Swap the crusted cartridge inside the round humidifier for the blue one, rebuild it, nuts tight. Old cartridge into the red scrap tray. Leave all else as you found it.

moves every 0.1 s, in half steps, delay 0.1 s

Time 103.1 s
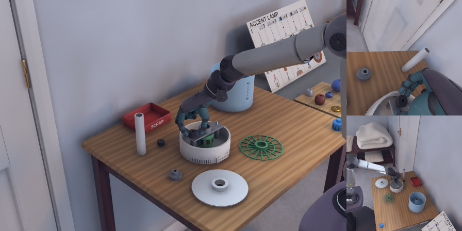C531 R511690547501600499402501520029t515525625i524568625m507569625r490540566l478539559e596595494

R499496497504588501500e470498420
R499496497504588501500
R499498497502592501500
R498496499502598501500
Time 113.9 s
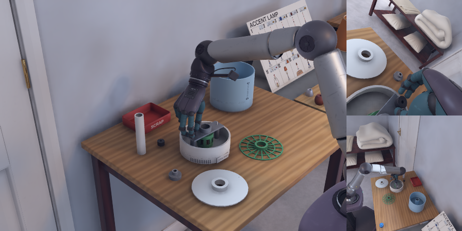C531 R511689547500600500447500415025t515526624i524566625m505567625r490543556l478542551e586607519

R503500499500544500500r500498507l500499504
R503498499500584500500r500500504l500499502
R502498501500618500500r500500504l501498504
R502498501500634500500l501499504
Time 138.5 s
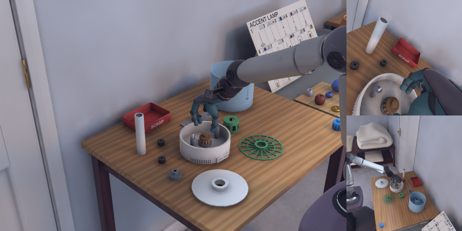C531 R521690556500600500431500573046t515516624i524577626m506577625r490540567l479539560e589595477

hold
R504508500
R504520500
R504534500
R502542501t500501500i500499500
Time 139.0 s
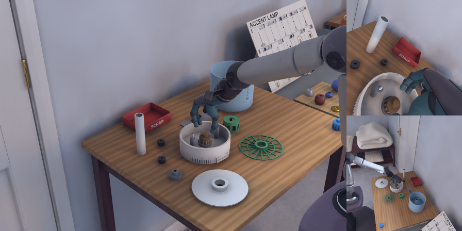C531 R521692556500600500431500573046t515516624i524577626m506577625r490540567l479539560e589595478

R502544501t500506500i500497500m500498500r500500499l500500499
R502540501t500505500i500495500m500496500
R503532499t500504500i500495500m500495500
R504524500t500504500i500494500m500495500
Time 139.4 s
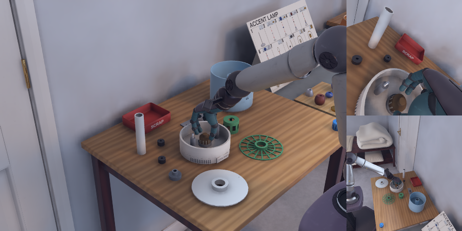C531 R521699556500600500431500573037t515521624i524572626m506574625r490540566l478539559e586597480

R503514499i500494500m500495500l500500501
Rt500503500i500494500m500495500
Rt500499500i500500499m500495500
Rt500504499i499497499m500499499l501500500
Rt501511498i499494499m500497499r500500498l501500498
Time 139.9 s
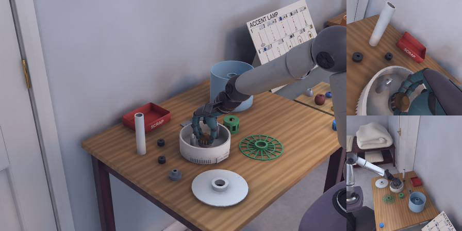C531 R521701556500600500431500573031t515522624i524569625m506569625r490540566l478539560e585597481

Rt501517496i499491498m500494498r500500497
Rt501511498i499493499m500496499l501500497
Rr500500497
R502492501r500500497l501500497
R502478501r500500497
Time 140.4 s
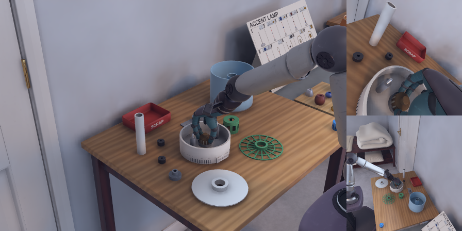C531 R521701556500600500431500573029t515524624i524568626m506569625r490540562l479539557e585597481

R499458502
R495434507r500500497l500500498
R476426523
R450432547
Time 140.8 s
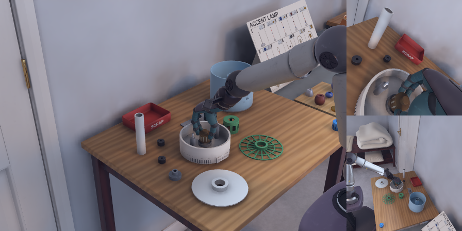C531 R520695556500600500431500573029t515524624i524568626m506569625r491540559l479539554e587596479

R424450570r499501499l500501498
R407472587e405546543
R398490594e393560556
R395504597t501512497i499493498m500495498r500501499l500501499e393570567
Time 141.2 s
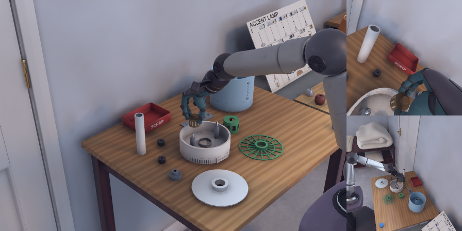C531 R509687567500600500431500573029t515524624i524568626m506569625r490540557l479540552e575602484

R393512596e399578575
R395520597t502514497i499492498m500494498r500501499e407586582
R395524595t502516496i499491497m500494498r500502499l500501500e414596585
R399528592e424604589
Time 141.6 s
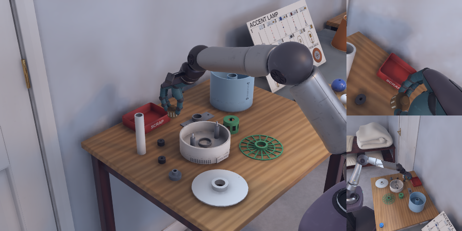C531 R491689582501600500431501573029t515524624i524568626m506569625r490541556l478541551e559615496

R410530584e438602585
R424528570e451596578
R443524553
R461520536
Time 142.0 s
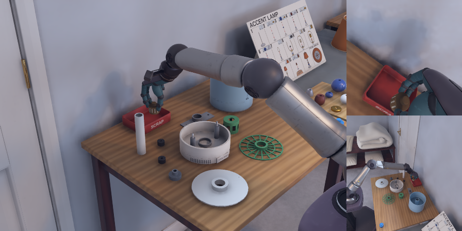C531 R477694595501600499431501573029t515524624i524568625m506569625r490543556l478542551e550630508

R477512521
R489506511
hold
hold
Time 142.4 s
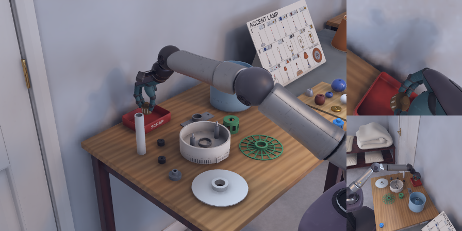C531 R473696599500600500431500573029t515524624i524568625m506569625r490543556l478542551e549635512

hold
hold
R503510497
R502522494
R502538494
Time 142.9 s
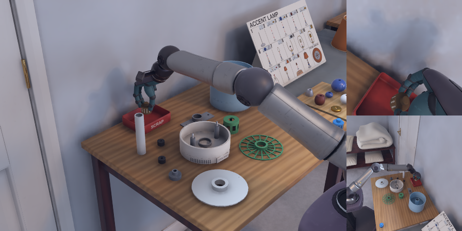C531 R473697599500600500431500573029t515524624i524568625m506569625r490543556l478542551e549635512

R502548494
R503544497
R503536499
R502520501
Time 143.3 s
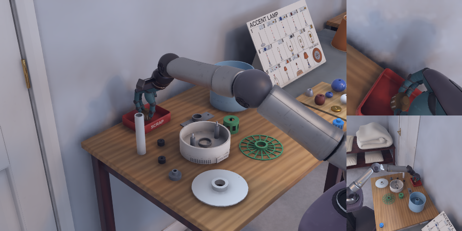C531 R473703598500600500431500573029t515524624i524568625m506569625r490543556l478542551e548636511

Rt501512498i499494499m500495499
R504504501t500504500i500498500m500498500
Rt500499500i500501500m500501500
Rt500497500i500503500m500503500
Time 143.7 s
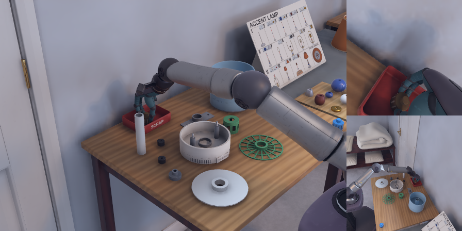C531 R473706598500600500431500573030t515524624i524568625m506569625r490543556l478542551e548637512

R503500499t500497500m500503500
Ri500502500
Ri500503500r500499502l500499502
Rm500501500r500499504l501498503
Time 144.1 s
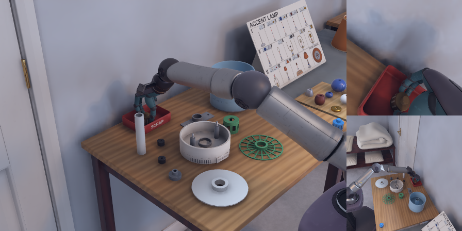C531 R473706598500600500431500573036t515521624i524571625m506572625r490543556l478542551e548637512

Rr500497505l501498505
Rm500501500r500499506l500499503
hold
Rr500500504l500500502
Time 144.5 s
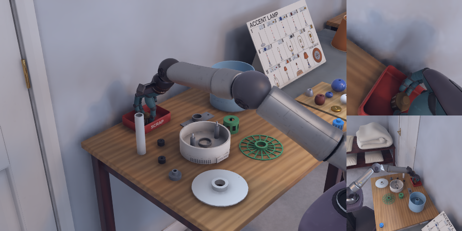C531 R473706598500600500431500573038t515520624i524574625m506573625r490540563l478539556e548637512

hold
hold
R503482499t500496500i500503500m500503500l500500502
R503466499r500500501
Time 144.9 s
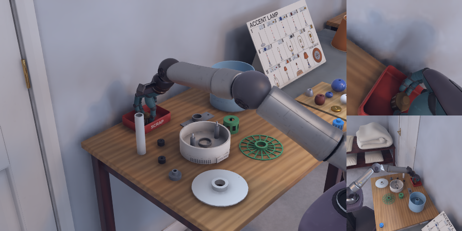C531 R473706598500600500431500573038t515520624i524574625m506574625r490540565l478539558e548637512

R504448500t500497500
R511440500i500501500m500502500l501500501
R537446499m500501500
R566458495
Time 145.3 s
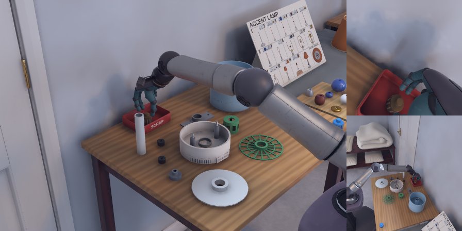C531 R474698598500600500431500573045t515517624i524577626m506577625r490540566l479539560e549633511

R604470490e546420468
R630480485e560410465
R648486483e572408468
R654492484e583412474
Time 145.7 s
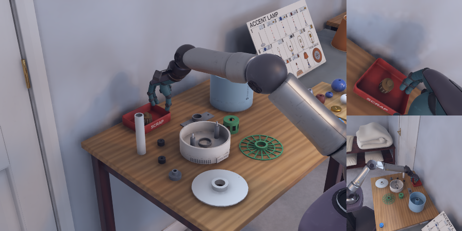C531 R492694596500600500431500573045t515517624i524577626m506577625r490540566l479539560e558619506

R658496485e586420481
R658498485e589428485
R658498485e590436487
R656498482e592442488
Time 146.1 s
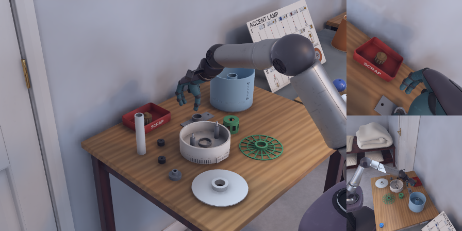C531 R516693594500600500431500573045t515517624i524577626m506577625r490540566l479539560e572607503

R656500482e590450489
R656502482
R656502484
R656502484
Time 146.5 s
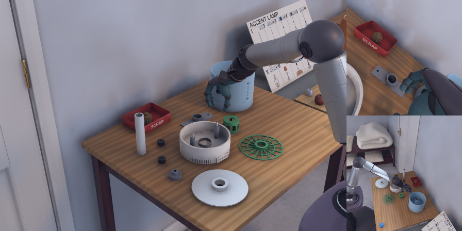C531 R540694592500600500431500573045t515517624i524577626m506577625r490540566l479539560e587599501

R654502484
R656504484
R654504484
R656506484
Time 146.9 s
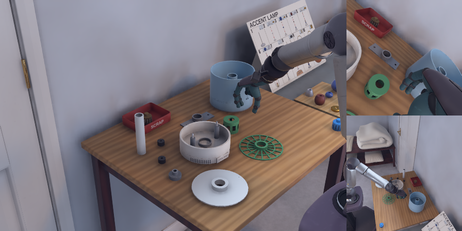C531 R562694590500600500431500573045t515517624i524577626m506577625r490540566l479539560e597596499

R656506484
R656506484
R656506484
R654506484
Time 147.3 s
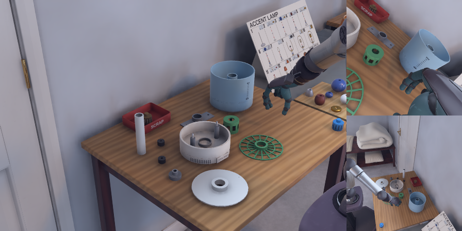C531 R586695587500600500431500573045t515517624i524577626m506577625r490540566l479539560e605594497

R654508484
R654508484e516504525
R651510485
R645510484
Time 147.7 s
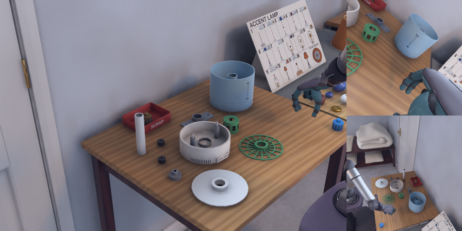C531 R613697585500600500431500573045t515517624i524577626m506577625r490540566l479539560e610594500

R629510487
R609508488
R578508491
R554508493
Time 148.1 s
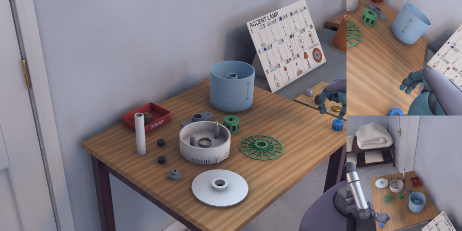C531 R631698583500600500431500573045t515517624i524577626m506577625r490540566l479539560e613596507

R529506496
hold
hold
hold
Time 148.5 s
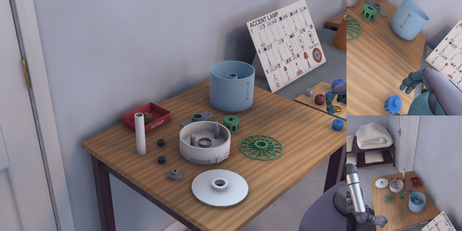C531 R635699583500600500431500573045t515517624i524577626m506577625r490540566l479539560e614596508

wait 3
R498500499
hold
hold
R499510497
R501522498t500501500i500499500
R501534498t501506499i499497499m500497499r500500499l500500499
R501538498t500505500i500495500m500495500l500499500
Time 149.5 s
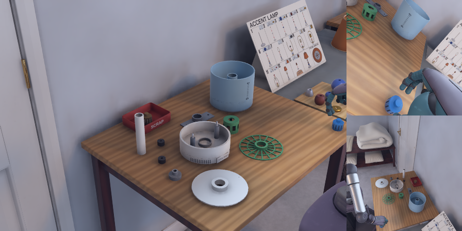C531 R635701582500600500431500573044t515517624i524576625m506577625r490540566l479539560e614597510

R501534498t500504500i500495500
R501526498t500503500i500496500m500496500
R500516500t500503500i500495500m500495500
Rt500504500i500495500m500495500l500501500
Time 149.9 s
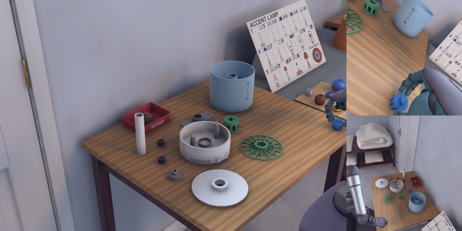C531 R635706582500600500431500573033t515523624i524570625m506572625r490540566l479538560e614598513

Rt500499500i500501500m500496500
Rt500504499i499499499m500499499
Rt501511498i499496499m500497499r500500498l500500498
Rt501516497i499493499m500495498r500500497
R501500498t501514497l501500497
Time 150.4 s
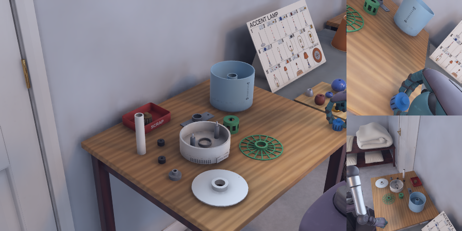C531 R635707583500600500431500573030t515524624i523569625m506569625r490540564l479539558e614598514

Rt501514496i499492498m500493498r500500497
R499496497t501515496i499491498m500492498r500500497l501501498
R494486498l500500498
R475474493r500500497l500500498
R446464486t501516496l500500498
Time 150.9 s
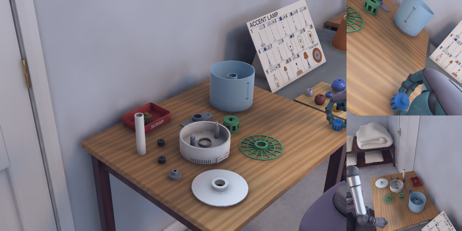C531 R634706582500600500431500573029t515525624i524568625m507569625r491540560l479540555e614598512

R412456477r499501497l500501498
R387452472m499492497l500501498
R371450468
R363450467
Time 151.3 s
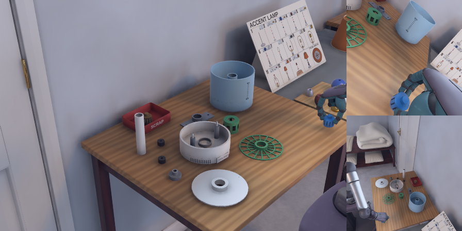C531 R621700579500600500431500573028t515525624i524568625m506569625r490541557l478541552e612593498

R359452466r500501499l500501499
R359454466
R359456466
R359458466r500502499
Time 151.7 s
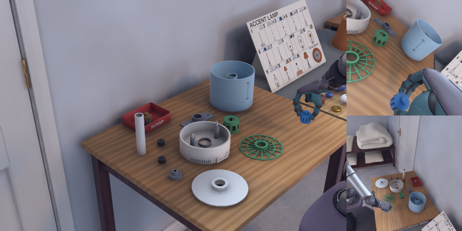C531 R602693575500600500431500573028t515525624i524568625m506568625r490541556l478542551e613591486

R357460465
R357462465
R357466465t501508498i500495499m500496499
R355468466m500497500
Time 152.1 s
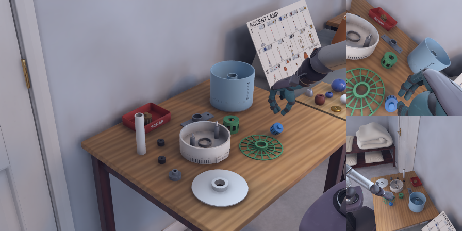C531 R577686569501600500431501573006t516540620i523560623m506561622r490543556l478542551e617591477

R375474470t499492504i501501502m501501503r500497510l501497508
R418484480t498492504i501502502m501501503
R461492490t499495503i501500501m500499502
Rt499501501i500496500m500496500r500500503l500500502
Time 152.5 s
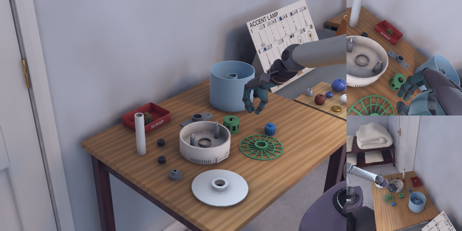C531 R558683565501600500431500573011t515535624i524560625m507561625r490540564l479539558e617591478

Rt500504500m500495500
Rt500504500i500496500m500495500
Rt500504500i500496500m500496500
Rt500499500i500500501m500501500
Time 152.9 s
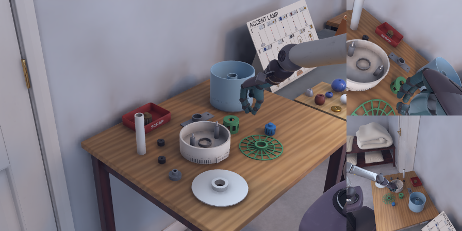C531 R557682564500600500431500573002t515538624i524556625m506555625r490540566l479539559e617591478

R507504505t500483500i500517500m500517500
R517510511500498500500t500477500i500522500m500522500
R536524524500494500500i500519499m500518500
R557540537500490500500i500509500m500509500
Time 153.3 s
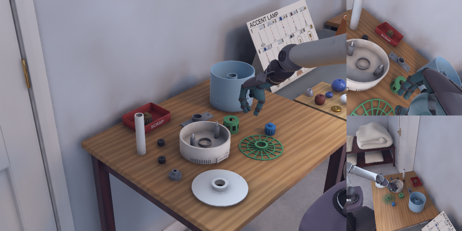C531 R559683565500600500431500572035t515522624i524572625m506572625r490540566l479539559e616591479

R571554549500486500500
R580560554500484500500
R574558552502486501500
R565552544502488501500
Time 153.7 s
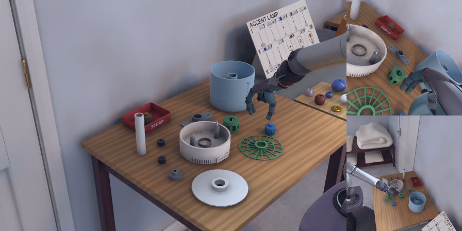C531 R569691572500600499426501567046t515516624i524577626m506577625r490540566l479539559e611591487

R547542533502490501500
R533532521
R517520511
hold
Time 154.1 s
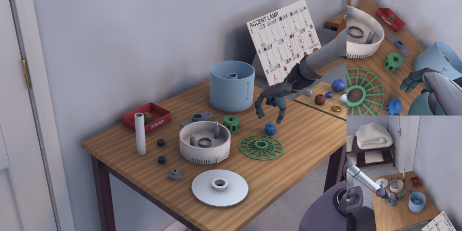C531 R577698578500600500423500563046t515516624i524577626m506577625r490540566l479539559e609593494

hold
R503500499
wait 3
R501510498
R501522498t500502500i500499500
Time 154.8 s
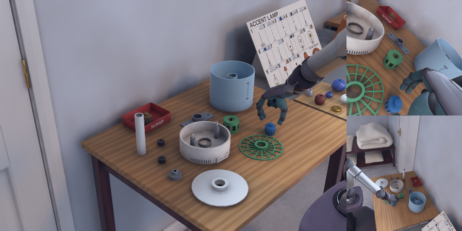C531 R577699578500600500422500563046t515516624i524577626m506577625r490540566l479539559e608593495

R501534498t500506500i499497500m500497500r500500499
R502538501t500505500i500495500m500495500r499500500
R502534501t500504500i500495500m500495500r500500501
R502526501t500503500i500495500m500495500r500500501
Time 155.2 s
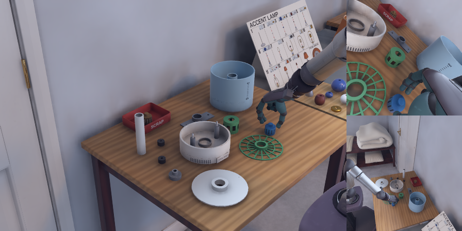C531 R577704578500600500422500563037t515521624i524573626m506574625r490540566l479539559e607594499

R501516498t500503500i500494500m500495500
R501508498t500503500i500495500m500495500
Rt500499500i500499500m500499500
Rt500506499i500498499m500498499r500500499
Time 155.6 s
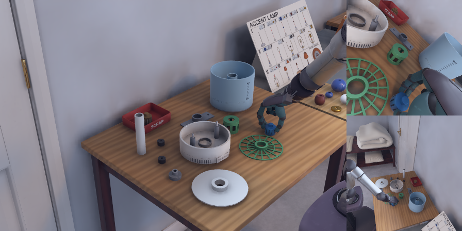C531 R577707578500600500422500563031t515522624i524568626m506569626r490540566l479539559e607594500

Rt501513497i499495498m500495498r500500497l501500498
Rt501518496i499492498m500493498
Rt501516496r500500497l501501497
Rt501516496i499491498m499492497r500500497
R500492500r500500497l501500497
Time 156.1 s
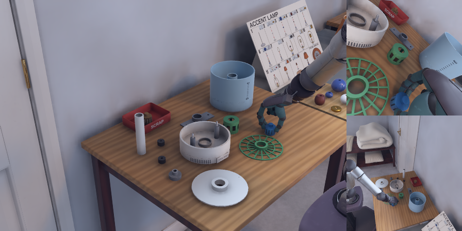C531 R577707578500600500422500563029t515524624i524568625m506569625r490540563l479539557e607594500

R498480499r500500497l500500498
R483460494m500493498r500500497l500500498
R460440483500502500500
R432426472500504500500r500501497l500501498
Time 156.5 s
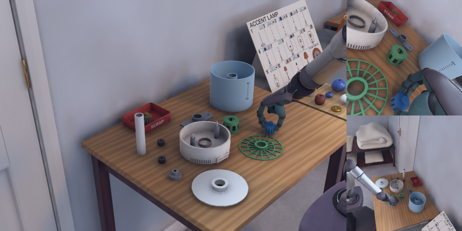C531 R576704578500600500422500563029t515524624i524568625m506568625r490540560l479540554e608593497

R412418462500506500500
R397420457500508500500
R387424453500508500500r500501499l500501499
R381430453500508500500
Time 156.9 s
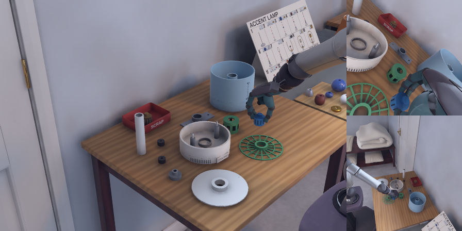C531 R562692572500600500424500566029t515524624i524568625m506568625r490541557l479541552e610591486

R377438451499508502500
R375450451499508502500t502516496r499501499l500501499
R372462447499508502500
R374482448
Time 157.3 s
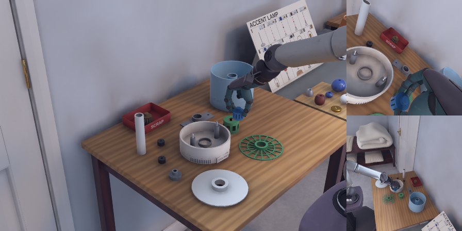C531 R543682565500600500427500569029t515524624i524568625m506568625r490542556l478542551e610591483

R380510450500506500500
R402536461500506500500
R432554472499506502500
R461556483501506503500
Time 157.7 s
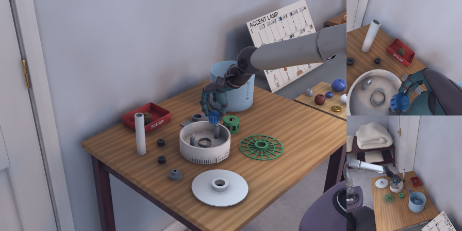C531 R524684557501600500429501571029t515524624i524568625m506568625r490542556l478542551e602592486

R482548491
R493532495
hold
R503506499
